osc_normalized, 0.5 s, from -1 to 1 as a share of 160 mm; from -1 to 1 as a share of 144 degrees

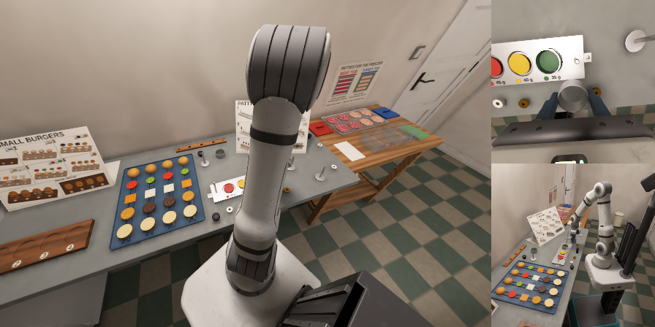R 231 -316 96, 0 -1 -100, -40 -92 1, 57. Base. Head -43 47. Camera -19 96 690, 50 -47 -73, -68 -73 0

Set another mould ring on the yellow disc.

[0.597, 0.497, -0.047, 0.000, 0.000, 0.000, 0.13, 0.000, 0.000, 0.000, 0.000, 0.000]
